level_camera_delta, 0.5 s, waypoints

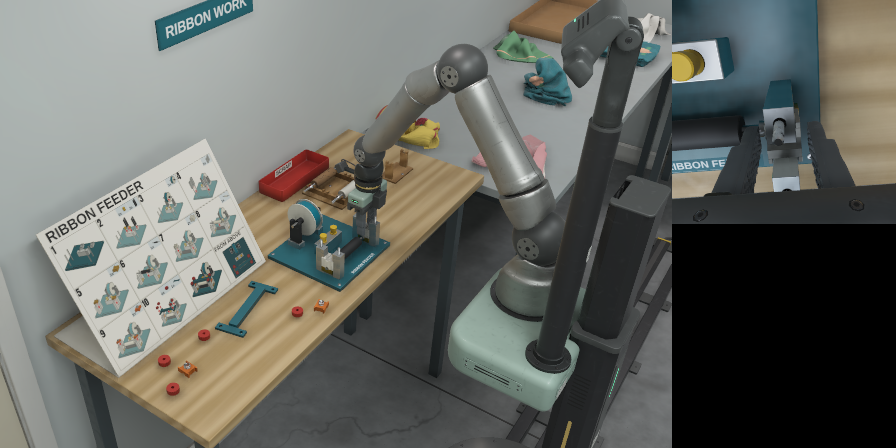R 90 1114 1554, 0 100 0, 58 0 82, 36. Base. Camera 1174, 1 58 81, 100 -1 0

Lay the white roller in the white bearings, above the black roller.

R496422525500519500500
